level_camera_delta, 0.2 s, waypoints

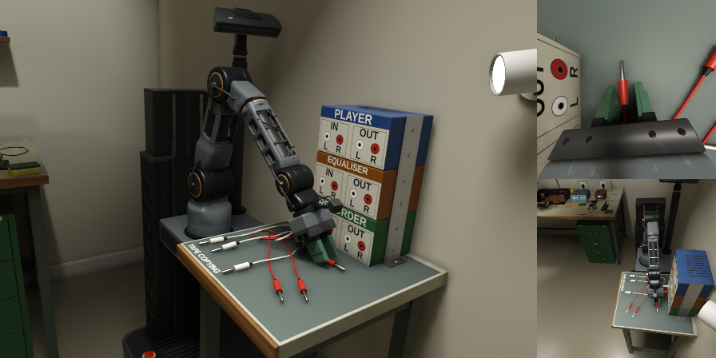R 155 410 801, 41 81 -42, -71 0 -71, 27. Base. Camera 431, 2 28 96, 100 -6 0

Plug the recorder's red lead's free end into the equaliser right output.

R499502501501500501473 B500500500
